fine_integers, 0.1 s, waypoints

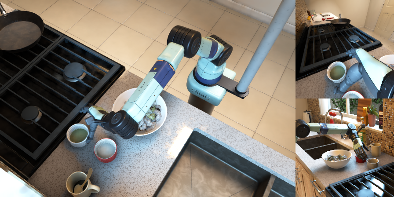R 271 675 97, 40 46 -79, 75 -66 0, 96, tips 16 -21 118, 21 115 119, 4 115 120, -12 116 116, -28 112 96. Camera -172 944 1045, 28 -45 -85, -84 -55 2
27145,67531,9734,-25020,-11333,-8480,9600,1577,-2064,11810,2086,11506,11884,387,11513,11998,-1227,11624,11594,-2781,11235,9649

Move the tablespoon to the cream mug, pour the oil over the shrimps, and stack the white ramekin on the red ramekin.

27176,67466,9618,-25048,-11329,-8467,9600,1555,-2067,11806,2162,11431,11883,385,11441,12049,-1232,11620,11600,-2780,11251,9678
